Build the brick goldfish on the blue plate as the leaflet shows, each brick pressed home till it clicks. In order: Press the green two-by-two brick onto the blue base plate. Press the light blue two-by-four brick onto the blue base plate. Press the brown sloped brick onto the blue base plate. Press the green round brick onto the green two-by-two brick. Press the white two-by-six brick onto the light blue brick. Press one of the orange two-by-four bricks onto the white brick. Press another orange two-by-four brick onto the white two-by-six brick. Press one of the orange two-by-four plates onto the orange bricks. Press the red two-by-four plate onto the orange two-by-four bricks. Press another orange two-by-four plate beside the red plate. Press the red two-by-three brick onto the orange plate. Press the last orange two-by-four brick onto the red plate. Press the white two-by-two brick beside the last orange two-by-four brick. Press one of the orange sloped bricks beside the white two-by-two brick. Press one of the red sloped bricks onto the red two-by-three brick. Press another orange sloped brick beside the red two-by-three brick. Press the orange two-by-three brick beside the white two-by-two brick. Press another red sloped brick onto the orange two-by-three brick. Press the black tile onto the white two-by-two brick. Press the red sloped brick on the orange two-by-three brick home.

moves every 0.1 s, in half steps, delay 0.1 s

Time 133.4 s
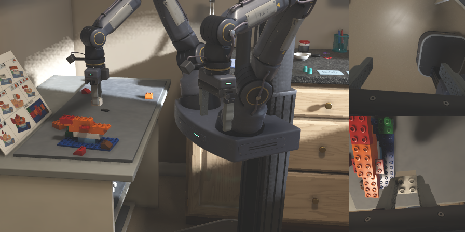C520 R434625613500600501513499599031e479523657 L528601513500600500458500591110e587518557

R510514423498514499500
R506530456498508499500
R504540482
R501538496
R501524503
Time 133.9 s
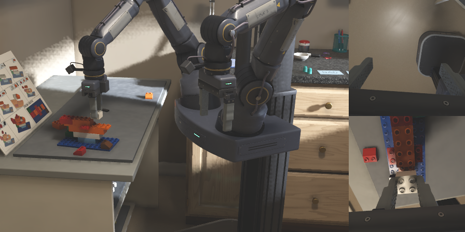C520 R436631598501600500522500598031e477527647 L528601513500600500458500591110e588518557

hold
hold
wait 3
R501498504
hold
hold
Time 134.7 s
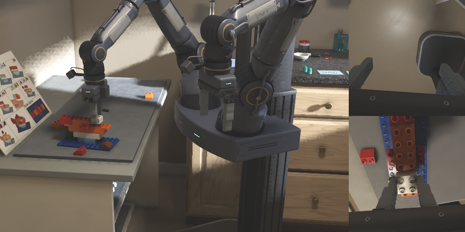C520 R436633599501600500522500598031e476528647 L528601513500600500458500591110e587518557

hold
R499502502499500502500
R497506503
R497506503
R497506503
R499506502
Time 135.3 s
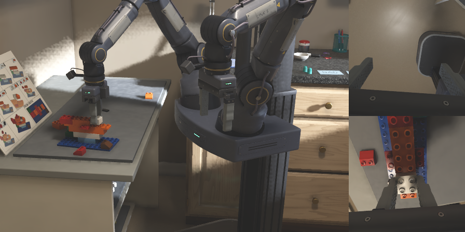C520 R435634599500600500522500598031e476528646 L528601513500600500458500591110e587518557

R501508503502500501500
hold
hold
hold
R501506503
R501512503
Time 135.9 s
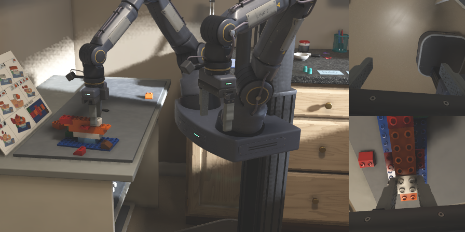C520 R435635599500600501522500598031e476528646 L528601513500600500458500591110e587518557

R501516503
R503518503
hold
R503516503500500500500
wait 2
R501508503
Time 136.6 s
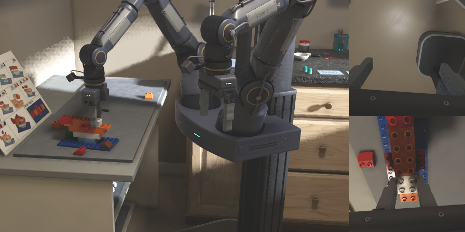C520 R435636599499600500522500598031e475529645 L528601513500600500458500591110e587518557

R501502503500500500510
R501500503
hold
hold
hold
hold
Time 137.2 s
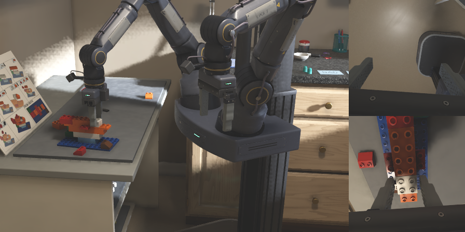C520 R435636599499600500522500598041e475529646 L528601513500600500458500591110e587518557

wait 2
R502484501
R501466503500500500503
R503444505500502500500
R504434514500504500500
R509446537500510500500
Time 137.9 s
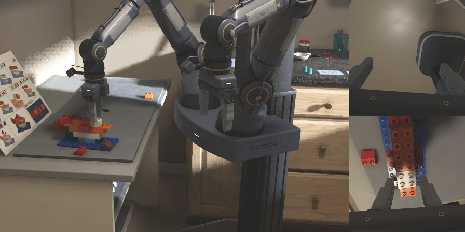C520 R435628599499600500523500597041e479525650 L528601513500600500458500591110e588518557

R517470564500518500500
R528488595500528500500
R535494619500534500500
R537498632500538500500
R538500636501540498500
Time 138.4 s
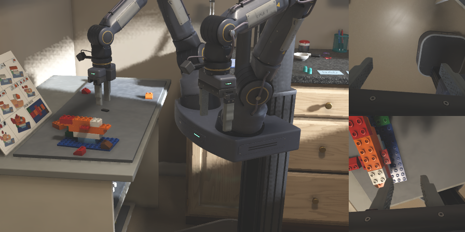C520 R441622621499600500543500590044e488517667 L528601513500600500458500591110e587518557

R538500636501540498500
R538500634501540498500
R538498634500540500500
R540498635502540501500
R539500637503540499500
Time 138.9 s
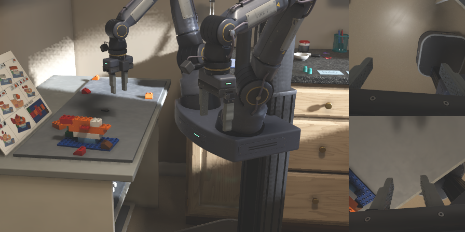C520 R450622655500600499572501570044e503515692 L528601513500600500458500591110e587518557

R538500636503540499500
R538498636500540500500
R536498634502540501500
R538502634503540499500
R538508636503540499500
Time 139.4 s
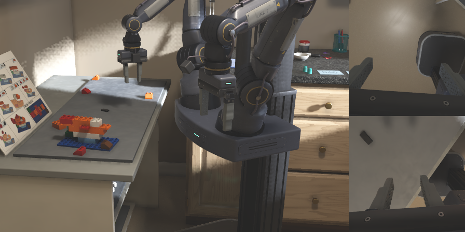C520 R460623689500600499592501540044e523520711 L528601513500600500458500591110e587518557

R536528636503540499500e537506508
R533548631503538499500e497494491
R525550597502528501500e463484473
R517540564502518501500e443478462
R511534544502512501500e426480455
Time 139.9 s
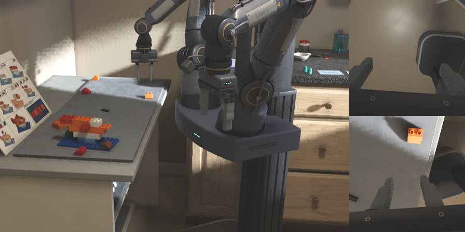C520 R468632718500600499599500511044e522518708 L528601513500600500458500591110e587518557

R508534539501512498500e394480432
R508532540502512501500e371490418
R509532543504512501500e372506435
R509534543504510501500
R508530532500508500500
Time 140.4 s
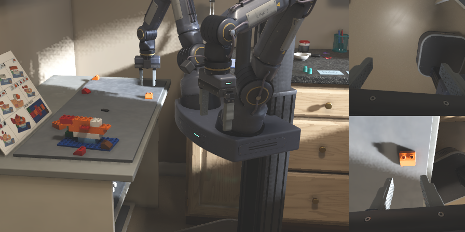C520 R471641729500600500600500500044e494517693 L528601513500600500458500591110e587518557

R505516516
hold
hold
hold
hold
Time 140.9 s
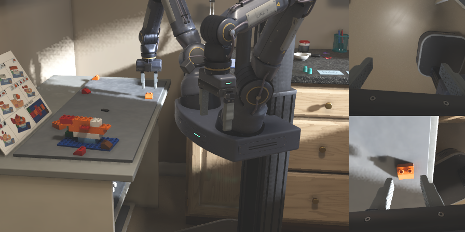C520 R472644732500600500600500498044e490519694 L528601513500600500458500591110e587518557

hold
R501500498
hold
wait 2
R499510502
R499522504
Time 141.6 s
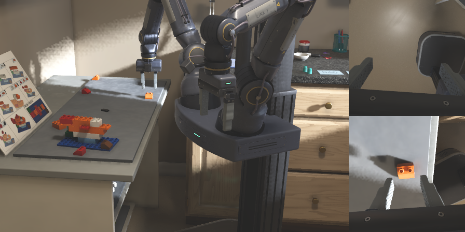C520 R471644731500600500600500498044e489519694 L528601513500600500458500591110e587518557

R501534504
R499538502
R502534501
R502524501501498503460
R502514501501498503460
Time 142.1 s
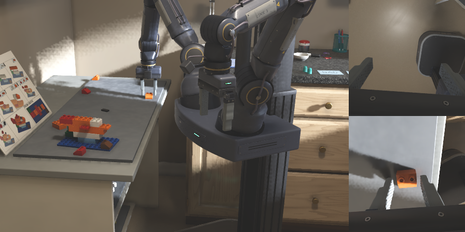C520 R471653732500600500600500498044e481524698 L528601513500600500458500591110e587518557

R500506500500500500460
R500502500500502500466
hold
hold
hold
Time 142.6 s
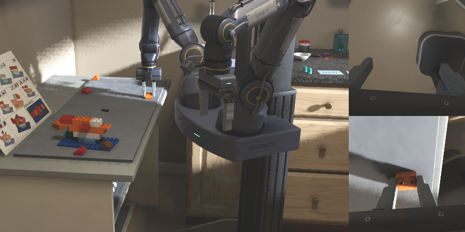C520 R471654732500600500600500498031e480525698 L528601513500600500458500591110e587518557

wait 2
R499484485500494500500
R494466467500490500500
R491452449500486500500e565460469
R490448440500484500500e591460486
R489446436498482499500e619466516
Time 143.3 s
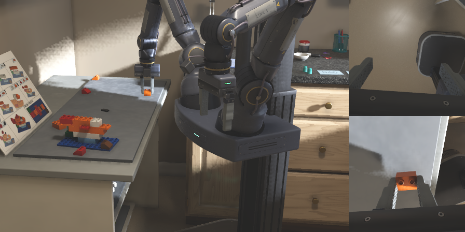C520 R469645723499600500600501507031e493518694 L528601513500600500458500591110e587518557

R488444429498478499500e640484554
R484436415499474497500e642504574
R481430403503470499500
R477442389502468501500
R475462372500462500500
